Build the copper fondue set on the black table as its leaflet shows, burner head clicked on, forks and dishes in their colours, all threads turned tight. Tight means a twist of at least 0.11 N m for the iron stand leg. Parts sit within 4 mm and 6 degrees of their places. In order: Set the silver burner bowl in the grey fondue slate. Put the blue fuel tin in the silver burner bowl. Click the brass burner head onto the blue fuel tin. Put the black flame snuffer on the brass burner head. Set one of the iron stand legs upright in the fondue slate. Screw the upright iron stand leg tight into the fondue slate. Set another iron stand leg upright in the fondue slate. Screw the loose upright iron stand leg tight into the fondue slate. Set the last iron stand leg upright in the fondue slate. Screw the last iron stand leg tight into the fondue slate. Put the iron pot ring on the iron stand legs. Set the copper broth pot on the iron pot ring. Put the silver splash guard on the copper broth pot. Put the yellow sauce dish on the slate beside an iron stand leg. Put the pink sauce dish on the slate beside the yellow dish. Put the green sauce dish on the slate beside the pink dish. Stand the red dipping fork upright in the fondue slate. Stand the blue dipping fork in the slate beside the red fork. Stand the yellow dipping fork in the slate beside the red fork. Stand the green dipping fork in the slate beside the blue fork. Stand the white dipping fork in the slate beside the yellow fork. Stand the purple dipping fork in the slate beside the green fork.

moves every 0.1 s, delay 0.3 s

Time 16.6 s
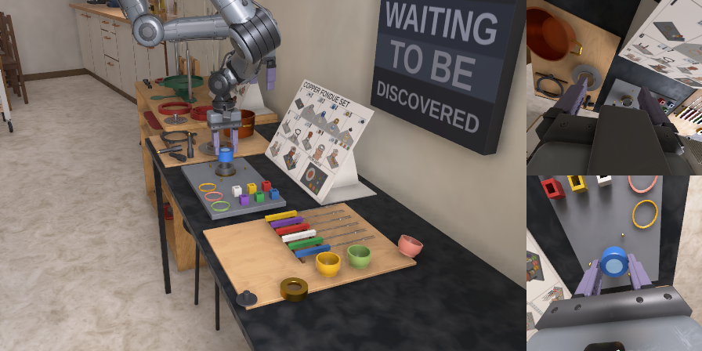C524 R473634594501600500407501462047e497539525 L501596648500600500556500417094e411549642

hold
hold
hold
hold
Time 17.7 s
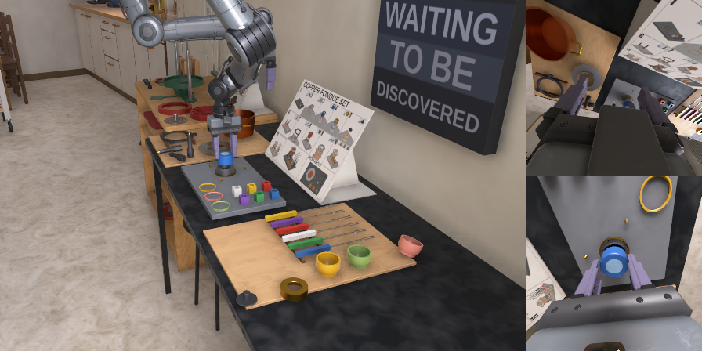C524 R472640597501600500408501462047e495541528 L501596648500600500556500417094e411549642

R500510501
R500512501
R500512500
R500511499
R499509500
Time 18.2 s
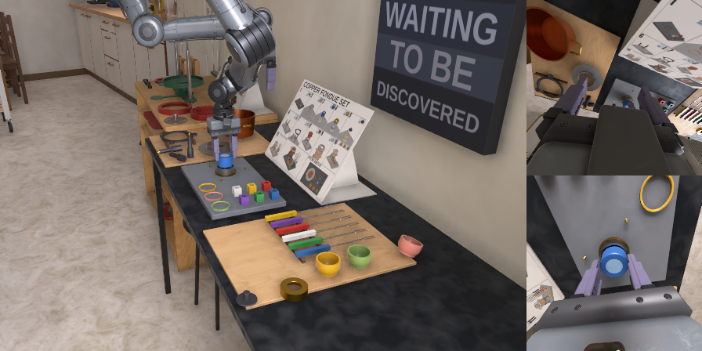C524 R472643597500600500408500462047e495541529 L501596648500600500556500417094e411549642

R500506500
hold
hold
hold
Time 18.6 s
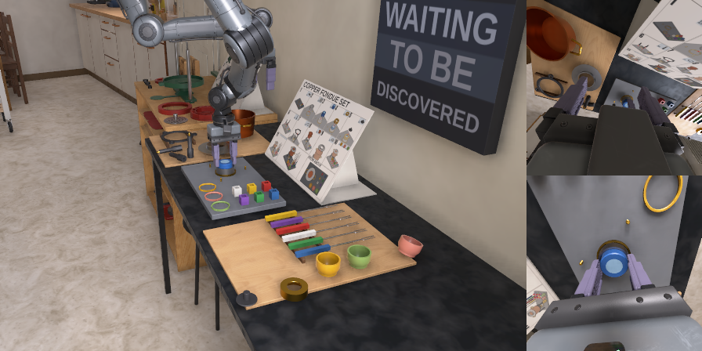C524 R472647597500600500408501462047e494542530 L501596648500600500556500417094e411549642

hold
R500501500500500500513
hold
hold
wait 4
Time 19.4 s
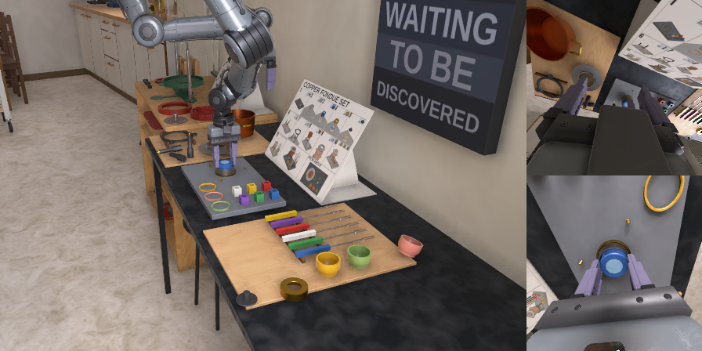C524 R472647597500600500408500462053e494542530 L501596648500600500556500417094e411549642

hold
R501493499500500500514
R501480497
R506477483
R513487460e513482464
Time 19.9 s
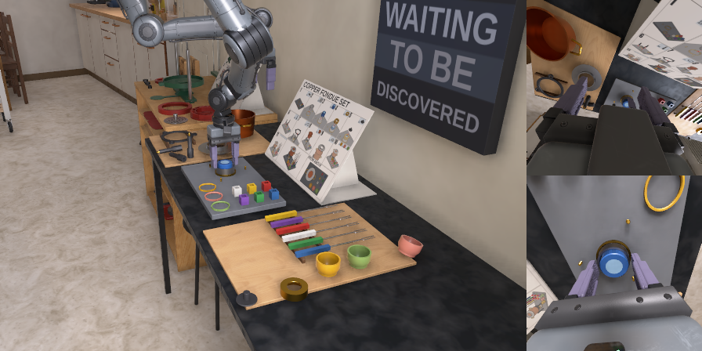C524 R472646597500600500408500462073e494542530 L501596648500600500556500417094e411549642

R518497443e514475454
R519500438e511472451
R519500439e508470453
R519500439
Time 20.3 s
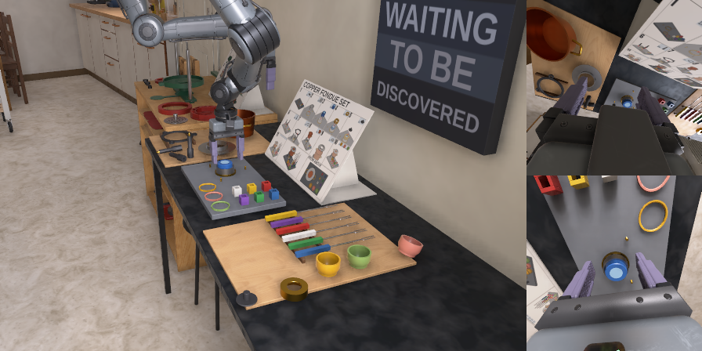C524 R477640581501600500408501462074e499534516 L501596648500600500556500417094e411549642

R519499439
R519500438
R519500439
R520500439
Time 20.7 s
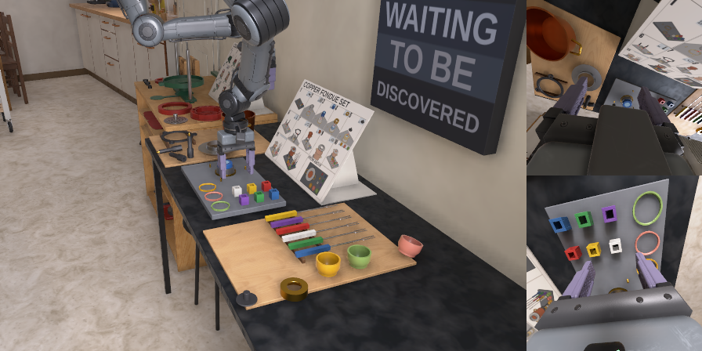C524 R486640554500600500408500462074e501521496 L501596648500600500556500417094e411549642

R519500439
R519500439
R519500439
R519499439
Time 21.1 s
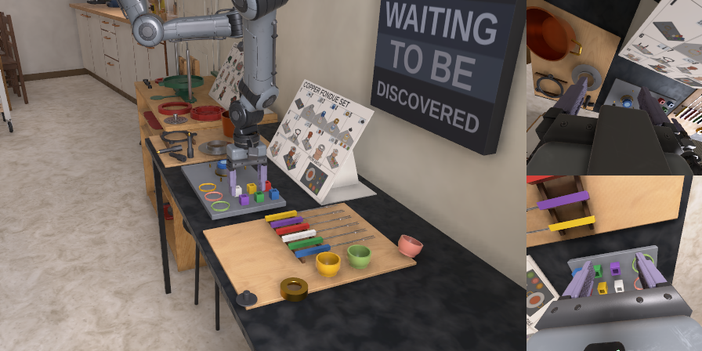C524 R494640527500600500408500461074e500507483 L501596648500600500556500417094e411549642

R519499439
R519500439
R519500440
R519500439
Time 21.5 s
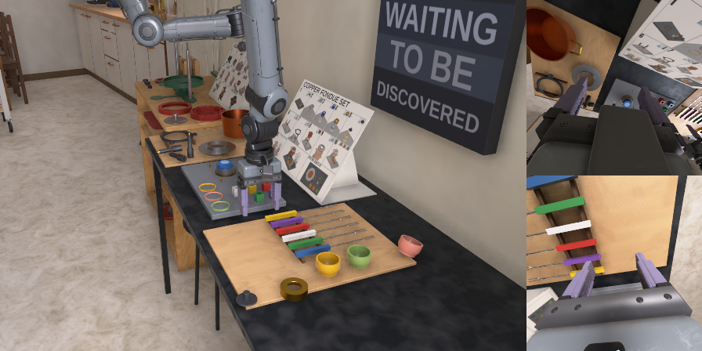C524 R503640500500600500408500461074e498498476 L501596648500600500556500417094e411549642

R519500439
R520499439
R519501442
R517504446e498519506
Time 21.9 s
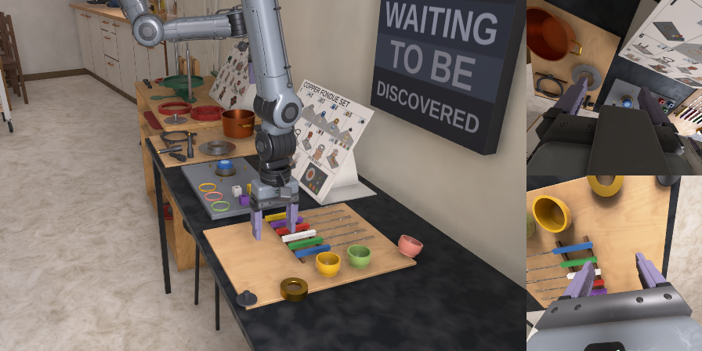C524 R511640473500600501408500462074e496495474 L501596648500600500556500417094e411549642

R512511460
R507520481
R501520496
hold
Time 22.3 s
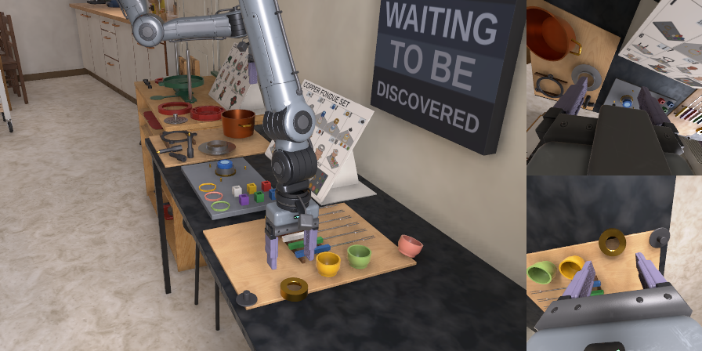C524 R519642450500600501408500461074e495504476 L501596648500600500556500417094e411549642

R501502499
hold
hold
R499500501
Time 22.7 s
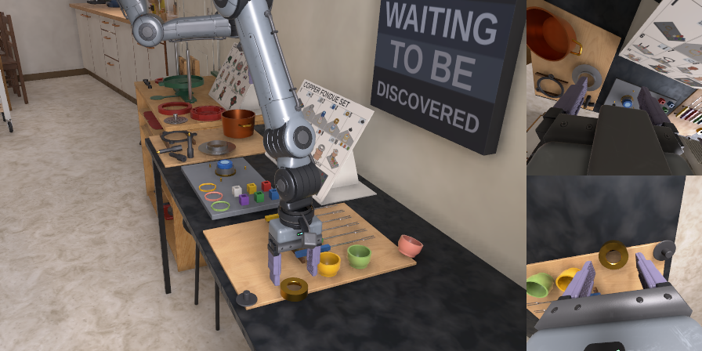C524 R519647448500600500408500461074e493511479 L501596648500600500556500417094e411549642

hold
hold
hold
R500510500
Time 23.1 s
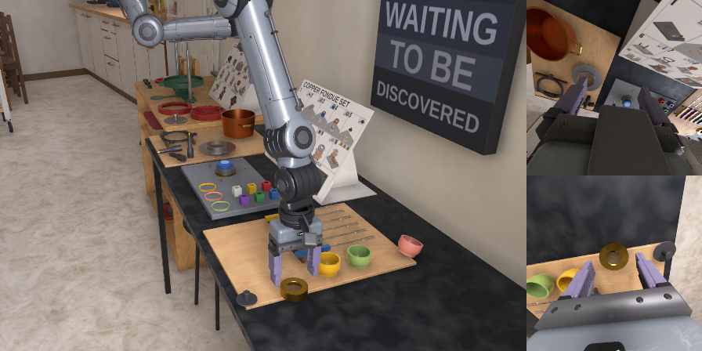C524 R519647449500600500408500462074e493511479 L501596648500600500556500417094e411549642

R501519500
R499522502
R500518500499500500475
R500510499
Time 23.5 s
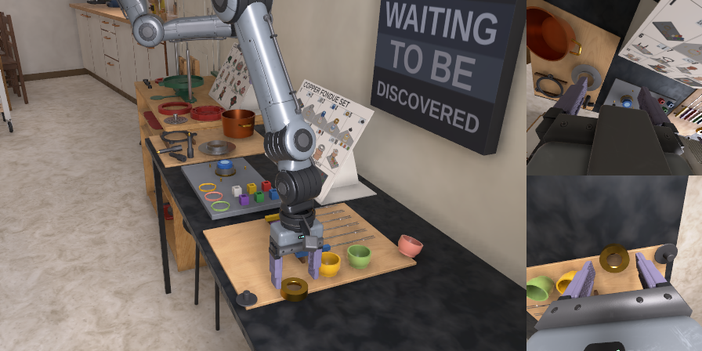C524 R519651448500600501408500462074e491517482 L501596648500600500556500417094e411549642

hold
hold
hold
hold
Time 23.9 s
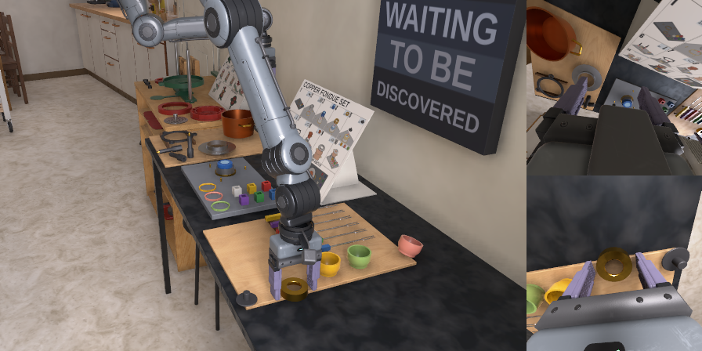C524 R519656449500600500408500462074e488525487 L501596648500600500556500417094e411549642

hold
hold
R500498500
R500486500
R500474503
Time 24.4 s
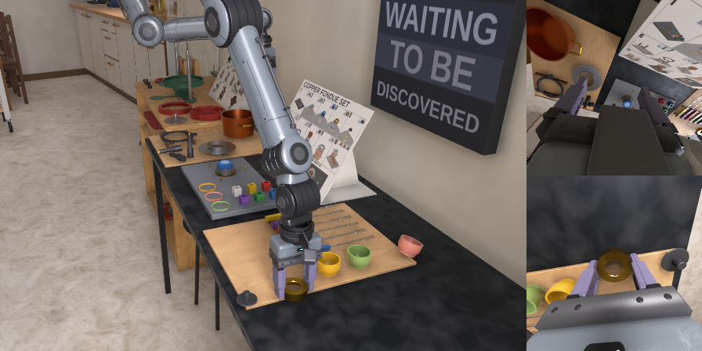C524 R519656448500600500408500462056e488525487 L501596648500600500556500417094e411549642

R495474520
R487483544
R481491558
R480494561
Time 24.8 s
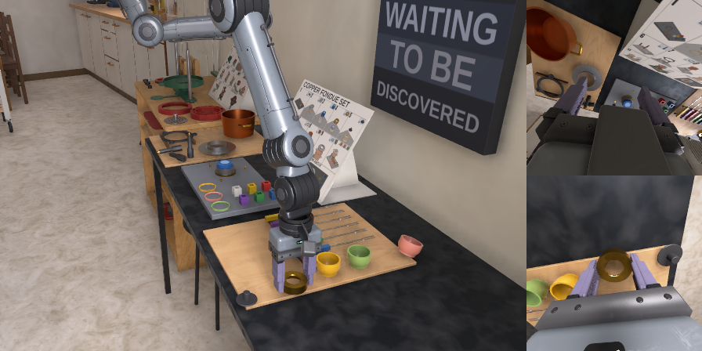C524 R519648450501600499408500462056e494509479 L501596648500600500556500417094e411549642

R480495561
R481496562
R481496563
R480496562e506504507
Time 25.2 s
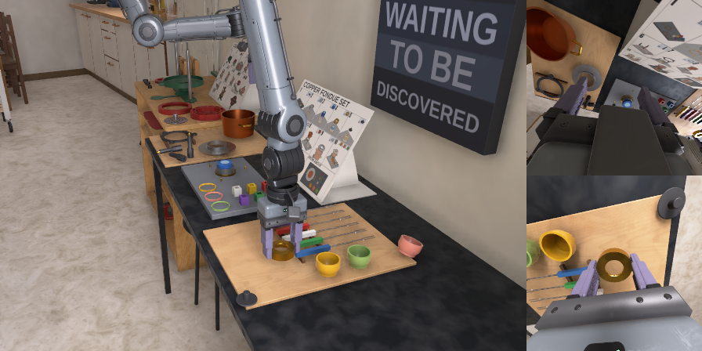C524 R511644475500600499408500462056e497500476 L501596648500600500556500417094e411549642

R480495562
R481495562
R480496561
R480496561
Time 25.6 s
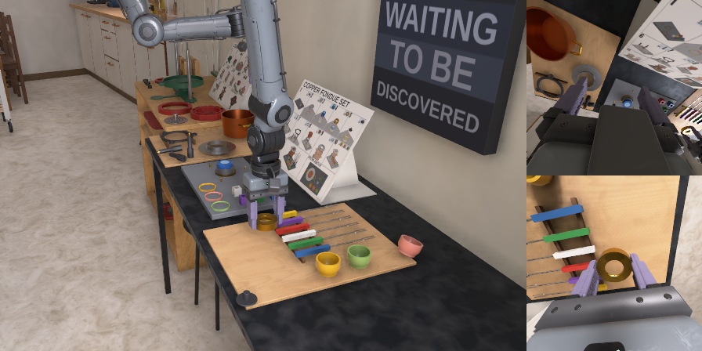C524 R502642502500600499408500462056e499501478 L501596648500600500556500417094e411549642

R481495562
R481495562e506525525
R481496561
R481496561
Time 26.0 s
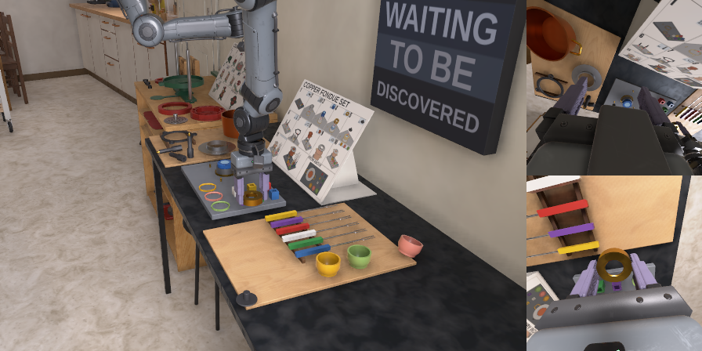C524 R494640530500600500408500462056e500510485 L501596648500600500556500417094e411549642

R480495561
R480495562
R481495562e498530546
R481495561e496528550
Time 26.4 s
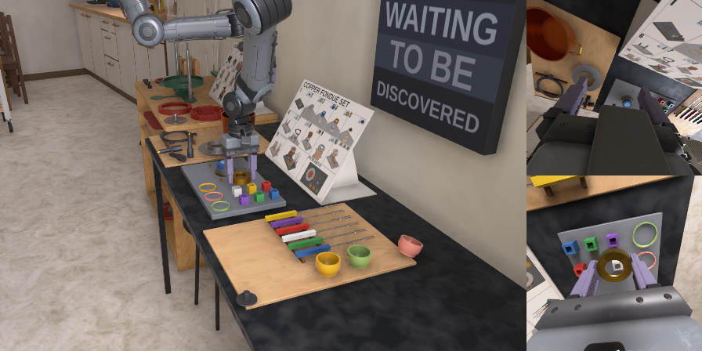C524 R485638557500600500408500462056e502523499 L501596648500600500556500417094e411549642

R482497558e492526550
R483501553e489522548
R488511535
R495520514
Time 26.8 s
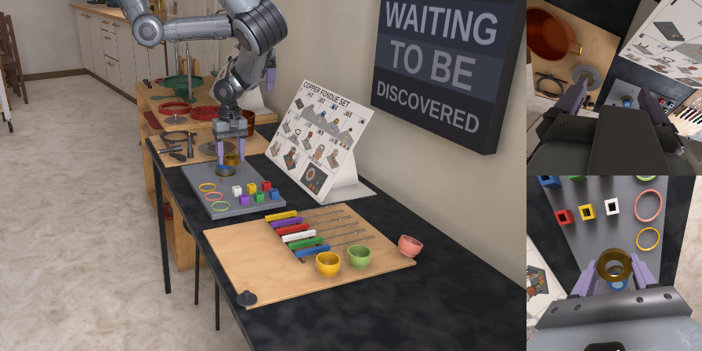C524 R476636584500600500408500462056e499536520 L501596648500600500556500417094e411549642

R500517501
R501507499
hold
hold
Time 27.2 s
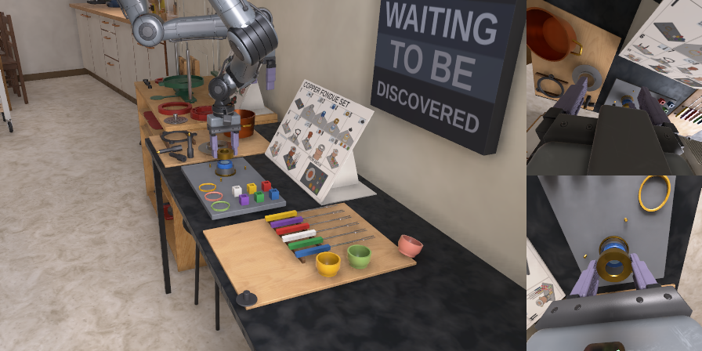C524 R472642597500600499408500462056e496540530 L501596648500600500556500417094e411549642

hold
hold
hold
R500505499
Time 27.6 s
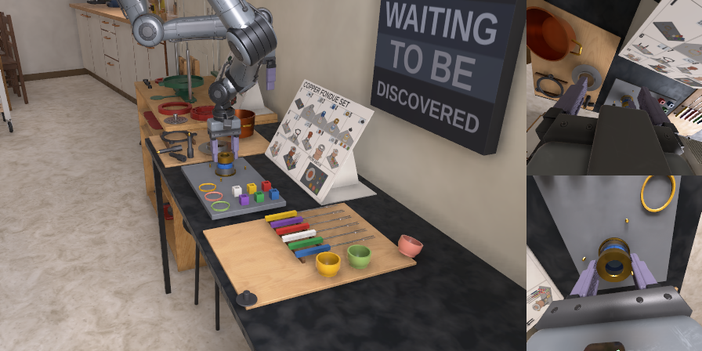C524 R472642597500600500408500462056e496540530 L501596648500600500556500417094e411549642

R500510499
R499512500
R500511500
R500510500
R500511500
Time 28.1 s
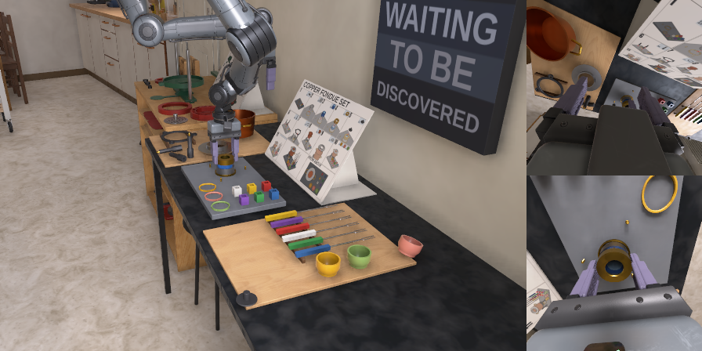C524 R472645596500600500408500462056e495541531 L501596648500600500556500417094e411549642

R500511499
R500509499
R499508499500501500504
hold
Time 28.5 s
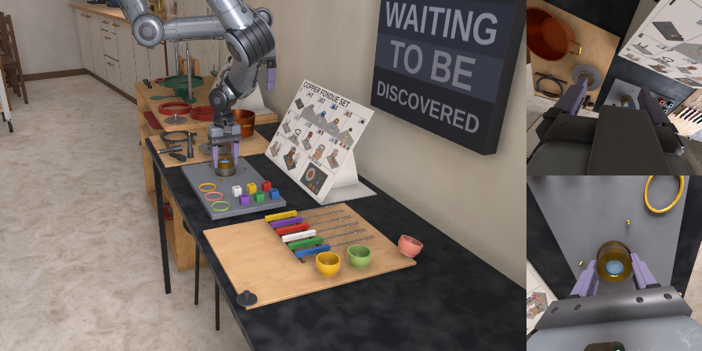C524 R473648597500600500408500461056e494541532 L501596648500600500556500417094e411549642

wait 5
R499505499
R500502499
R500498500
R500496500
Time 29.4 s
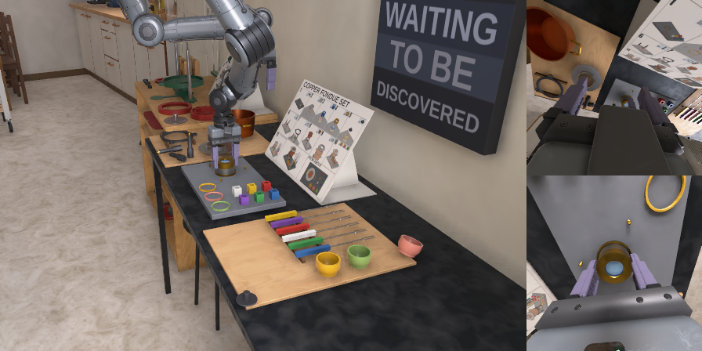C524 R473648597500600500408500462056e494541532 L501596648500600500556500417094e411549642

R500496500
hold
hold
hold
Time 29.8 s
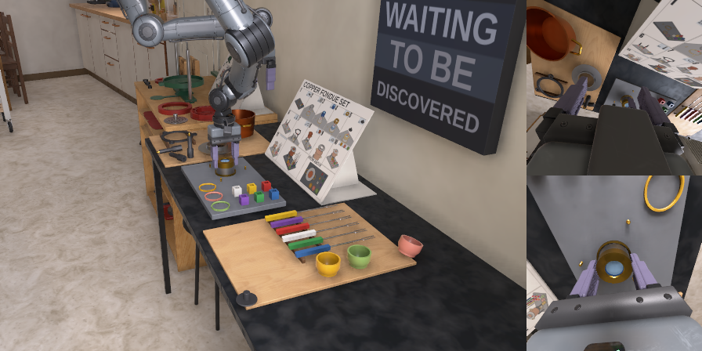C524 R472647597500600500408500462056e495541531 L501596648500600500556500417094e411549642

hold
R500502500
R500504500500500500514
hold
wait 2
